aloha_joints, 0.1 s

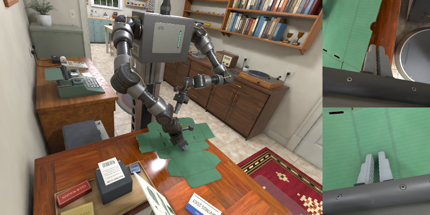R joints 66 19 -111 71 -27 4 56, 547 -59 18, 9 53 -84, 99 -12 3, 11. L joints 41 30 -94 127 -33 -62 42, 308 26 90, 30 -48 -82, -94 1 -35, 4. Torso joints 830. Base. Camera 1027 -567 668, -72 47 -52, 48 87 13
[0.721, 0.522, -1.639, 2.215, -0.582, -1.080, 0.739, 0.04, 1.152, 0.336, -1.941, 1.243, -0.471, 0.062, 0.984, 0.10, 0.830, 0.000, 0.000, 0.000]

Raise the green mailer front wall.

[0.512, 0.622, -1.590, 2.195, -0.090, -1.021, 0.176, 0.04, 1.142, 0.326, -1.948, 1.220, -0.469, 0.067, 0.977, 0.11, 0.829, 0.000, 0.000, 0.000]
